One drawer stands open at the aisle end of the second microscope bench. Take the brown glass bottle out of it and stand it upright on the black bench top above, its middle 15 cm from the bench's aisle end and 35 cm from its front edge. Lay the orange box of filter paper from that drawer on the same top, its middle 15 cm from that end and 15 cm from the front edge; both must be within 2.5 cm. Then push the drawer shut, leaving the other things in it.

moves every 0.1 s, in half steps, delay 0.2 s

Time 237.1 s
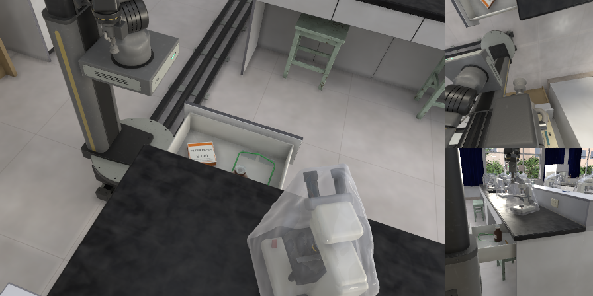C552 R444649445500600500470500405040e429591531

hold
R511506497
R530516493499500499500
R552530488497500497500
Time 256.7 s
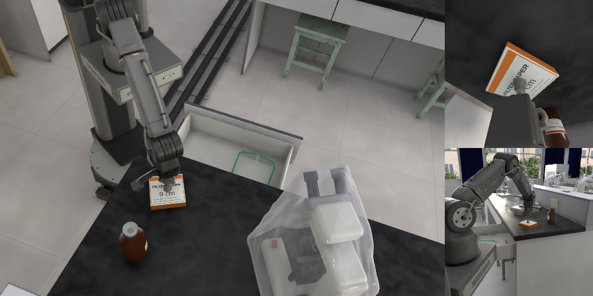C552 R482723386500600500581500441000e448628452

hold
hold
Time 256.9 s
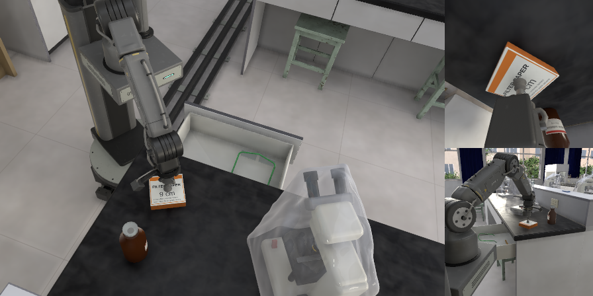C552 R482723386500600500581500441040e448628452

hold
hold
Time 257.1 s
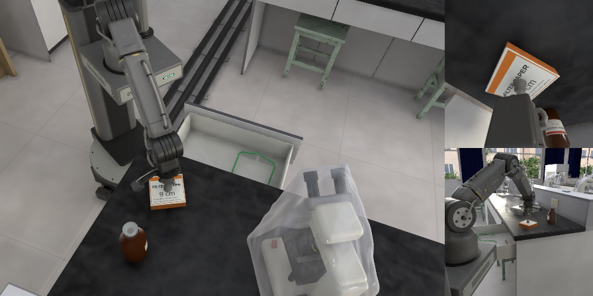C552 R483724386500600500581500441040e448628452

hold
R500490500
R500470500
R510458517
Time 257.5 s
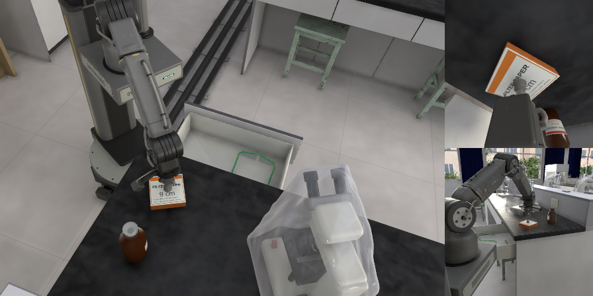C552 R482723386500600500581500441040e448628452

R526458545496502499500
R540472567490508498500
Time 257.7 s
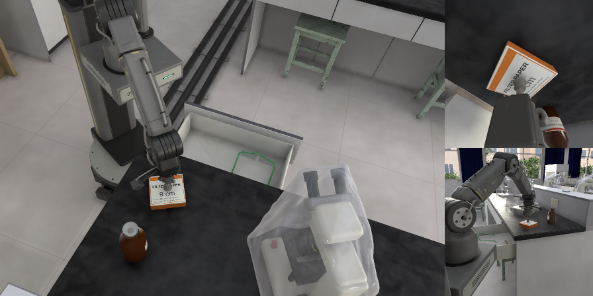C552 R483719386500600500581500441040e448625454

R544492576483516494500
R545506579477522492500
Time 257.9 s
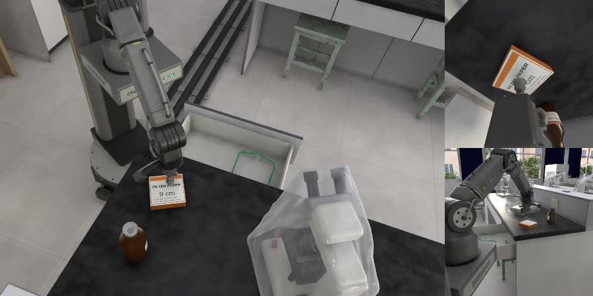C552 R486715392501600497580498440040e449618459

R545508579475522492500
R545508577475522492500
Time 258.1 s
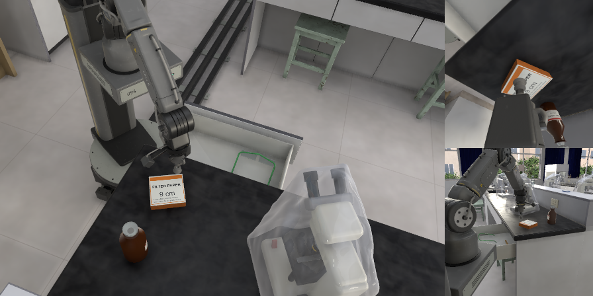C552 R491715401503599490575491435040e452613466

R544508574475524492500
R544508574473524492500
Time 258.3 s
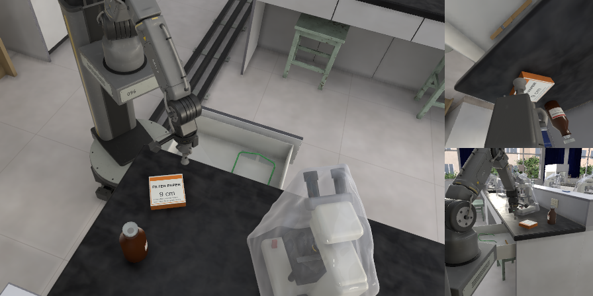C552 R496716410505598480569482430040e457609474

R544510576473522492500
R544510576475522492500
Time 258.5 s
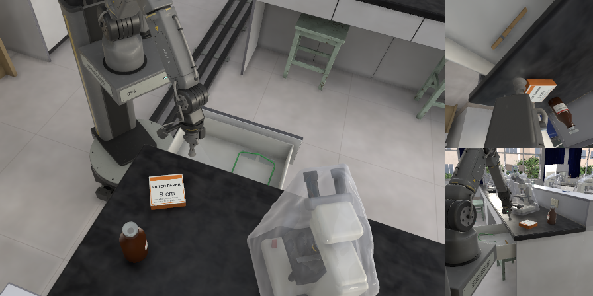C552 R501717418505595470562473426040e463606483

R544510574475524492500e577510609
R545510577473524492500e573520616
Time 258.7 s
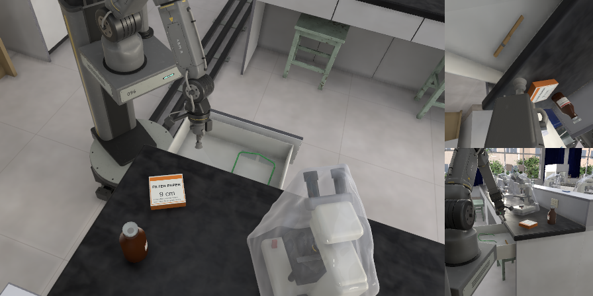C552 R506718426506591460555464425040e472606494

R545508577473524492500e572534630
R547508577473524492500
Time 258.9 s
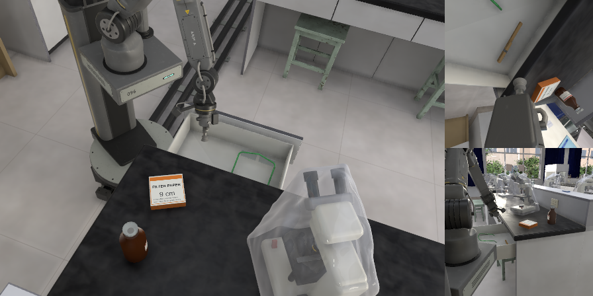C552 R510719434504587451547455424040e480608506

R547508577474524490500
R545508577474522490500
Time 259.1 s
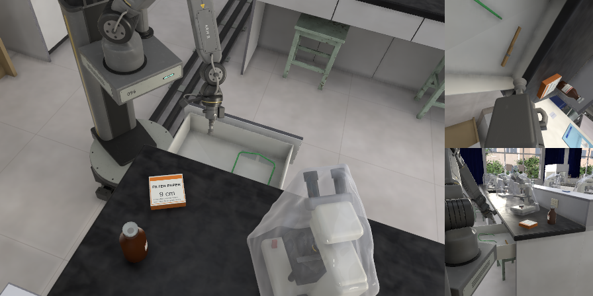C552 R515720443502582442538446425040e487613521

R544508576473522492500
R544510576473524492500
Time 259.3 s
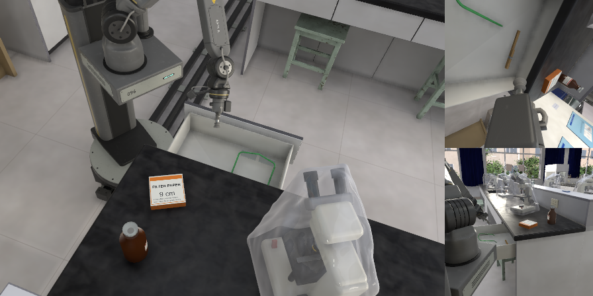C552 R520721451500575434529437428040e491619535

R545510577473524492500
R544512574473522492500
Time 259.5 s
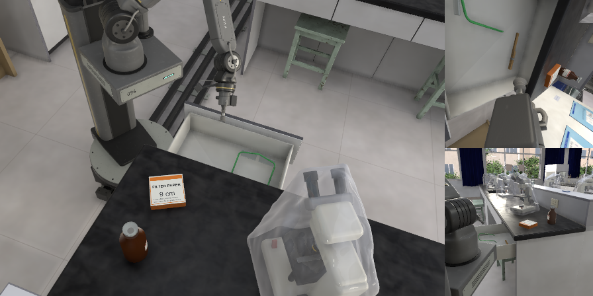C552 R525722460496568427521429433040e492625545

R544516574473522492500
R542526572475522492500
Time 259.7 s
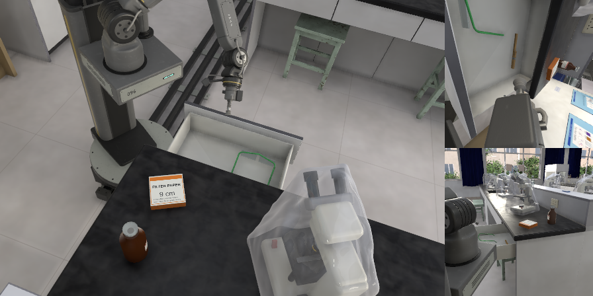C552 R530723468492561421513422439040e493631553

R540538565475524492500
R533554553475524492500
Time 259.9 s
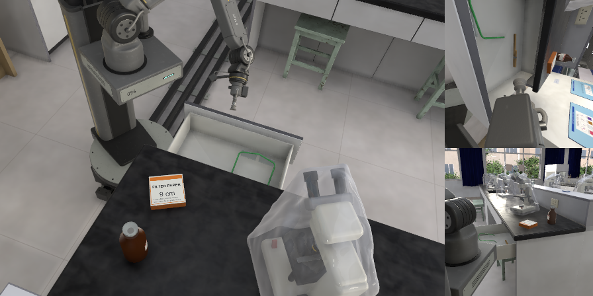C552 R535725476487553416505416446040e495639558

R522574536475522492500
R512582517479516495500
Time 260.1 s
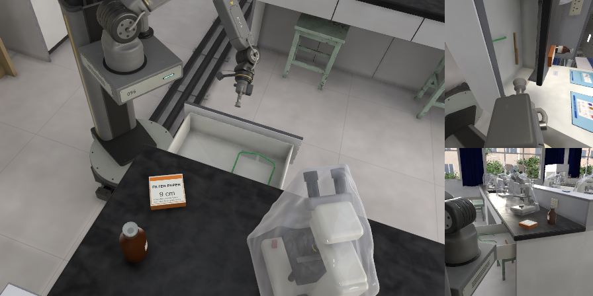C552 R539730483480545413498411455040e497649561

R504578501488510497500
R498566493497504497500
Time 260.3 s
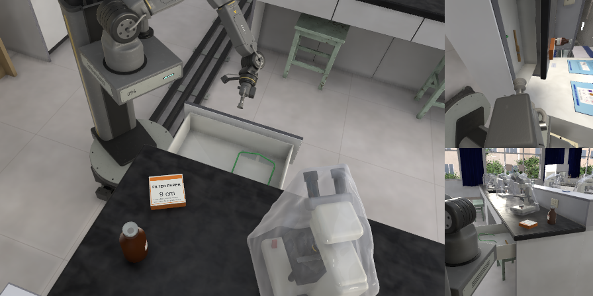C552 R541738486474537411492407463040e500662562

R498548493
R499528496500500500500
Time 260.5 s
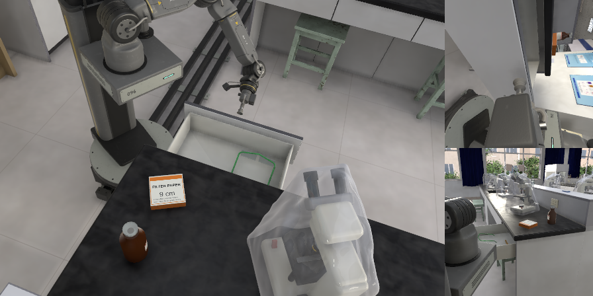C552 R541747486472534410490406467040e502669560

R500512498
hold
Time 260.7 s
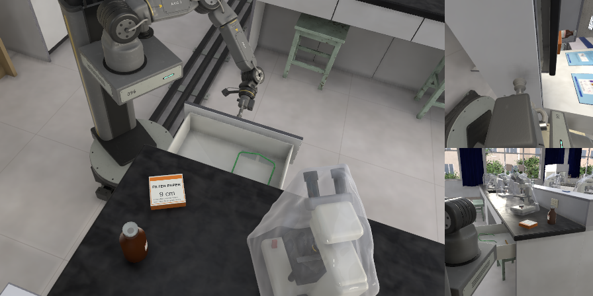C552 R541751486472534410490406467040e503671560

hold
hold
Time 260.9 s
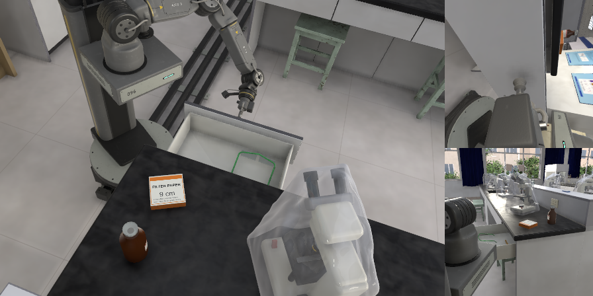C552 R541752485472534410490406467040e503672559

R496500489
R491500477
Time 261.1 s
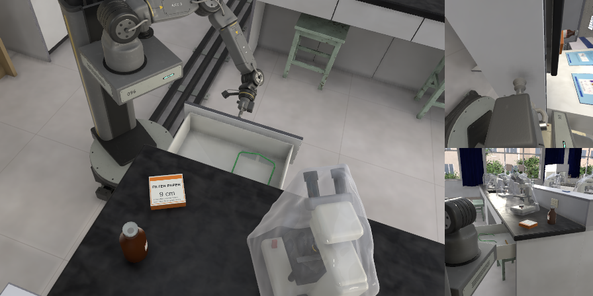C552 R541752485472534410490406467040e503672559

R488498466
R487498458
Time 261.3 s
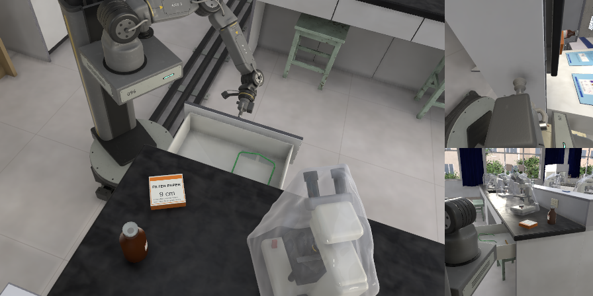C552 R540752483472534410490406467040e503672559

R484500447
R478500435
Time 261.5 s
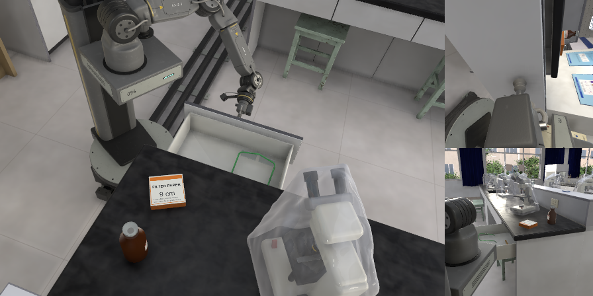C552 R539752479472534410490406467040e504671558

R473500424
R470498419
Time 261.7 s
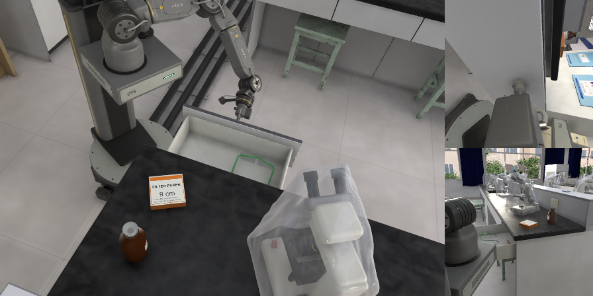C552 R537752472472534410490406467040e505672556

R469498413
R468498408
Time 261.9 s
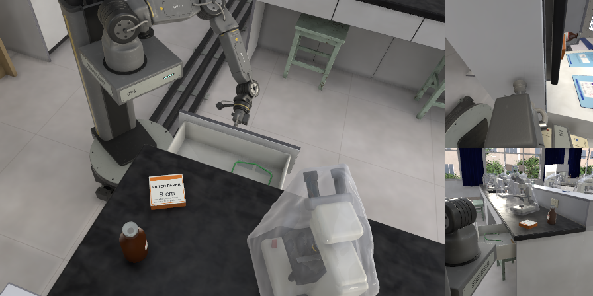C552 R534752464472534410490406467040e506672553

R467498406
R467498406
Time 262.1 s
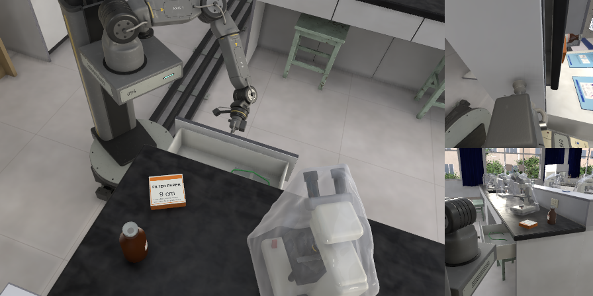C552 R531752454472534410490406467040e508673548

R467500406
R468498408
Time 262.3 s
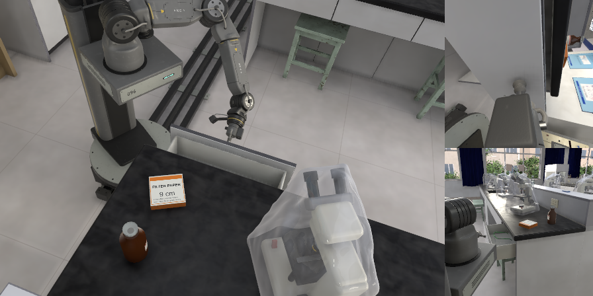C552 R527752444472534410490406467040e510675544

R470498411
R470498417
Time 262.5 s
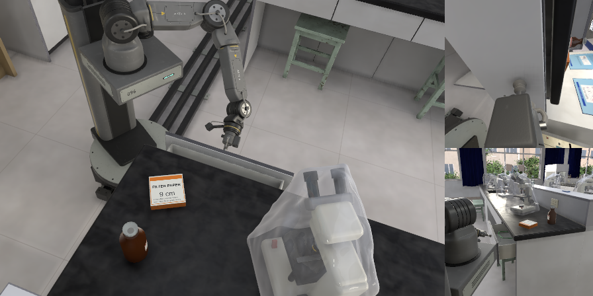C552 R524752435472534410490406467040e511677538

R474498426
R478500435
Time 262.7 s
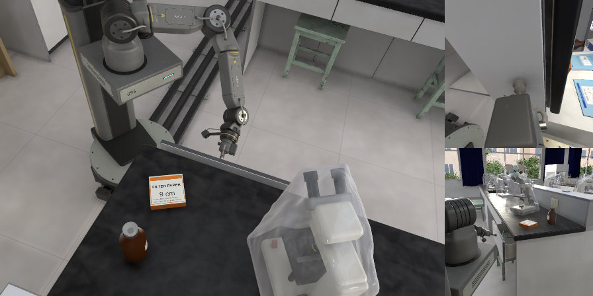C552 R521752426472534410490406467040e512679533

R482500446
R484498455
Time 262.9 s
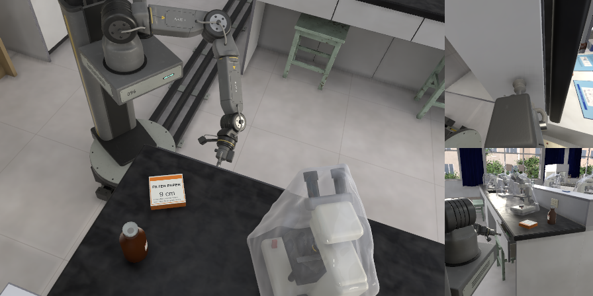C552 R519752419472534410490406467040e513680528

R488498466
R491500475
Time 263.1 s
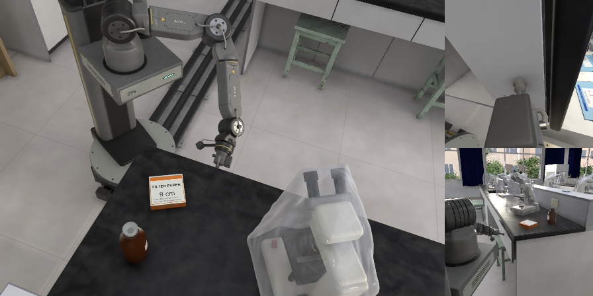C552 R517752414472534410490406467040e513682525

R494500482
R495498486
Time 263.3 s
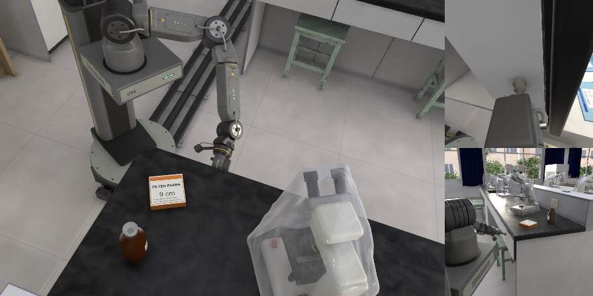C552 R516752411472534410490406467040e513682523

R496498489
R496500491
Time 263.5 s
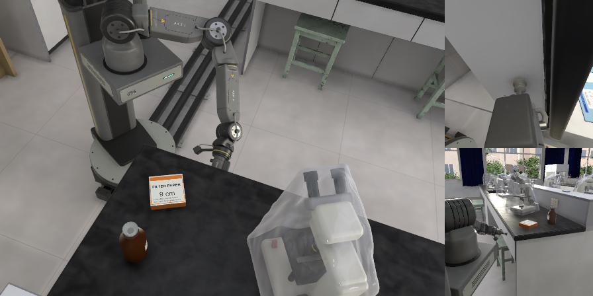C552 R516752410472534410490406467040e513682522

R496500491
R496500489
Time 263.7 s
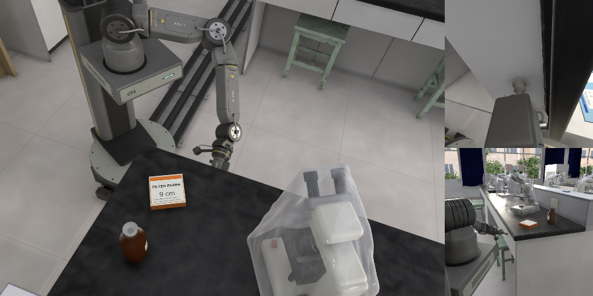C552 R515752409472534410490406467040e513683522

hold
hold
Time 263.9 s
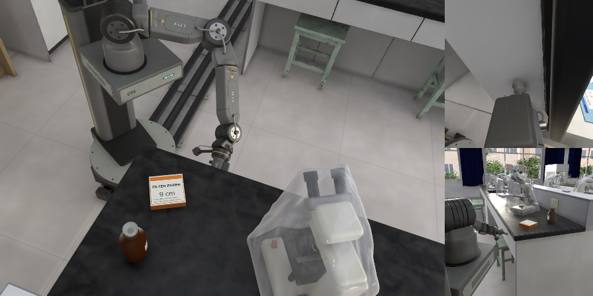C552 R515752409472534410490406467040e513683521

hold
R503498515
R510496537
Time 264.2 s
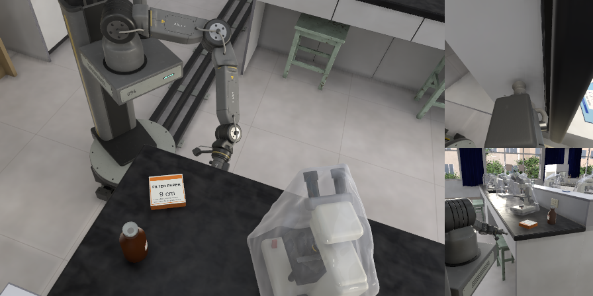C552 R515752409472534410490406467040e513683521

R520490562
R526482582
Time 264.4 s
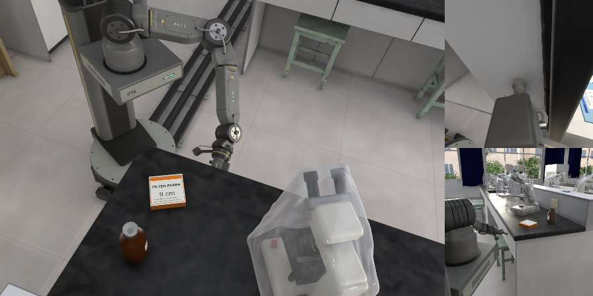C552 R516752411472534410490406467040e513682524

R526476582
R522472571
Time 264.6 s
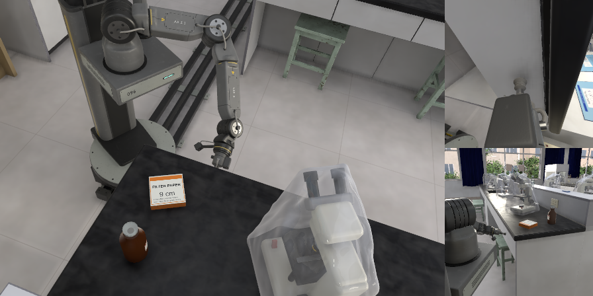C552 R518750419472534410490406467040e512678531

R519476552
R512484536
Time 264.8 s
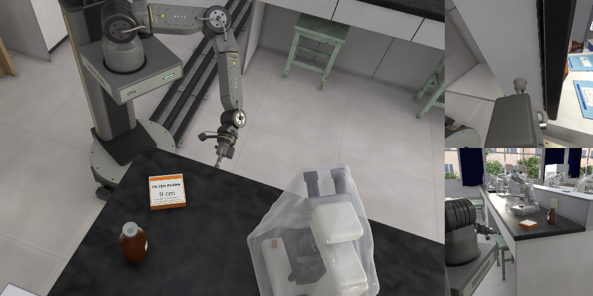C552 R521747427472534410490406467040e511674537

R506494518
hold
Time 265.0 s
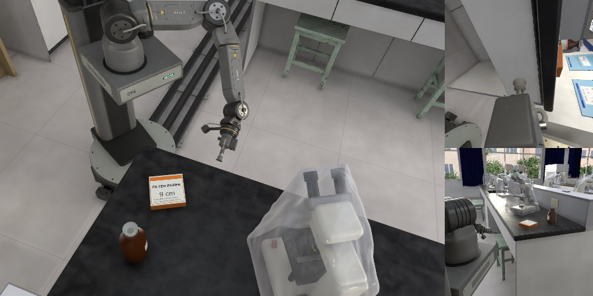C552 R523745433472534410490406467040e511671539

hold
hold
